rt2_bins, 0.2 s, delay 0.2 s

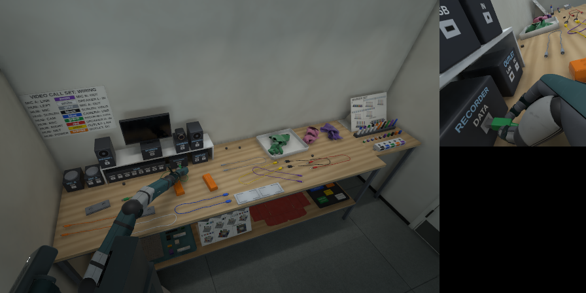R -174 -824 43, 35 -80 -49, -93 -36 -9, 2, tips 15 34 124, 16 58 126, 7 45 63. Base. Camera -448 351 1282, 0 -75 -66, -100 -3 3

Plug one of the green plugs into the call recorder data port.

0 127 127 127 128 128 128 255 128 128 128 128 128 128 128 128 128 128 128 128
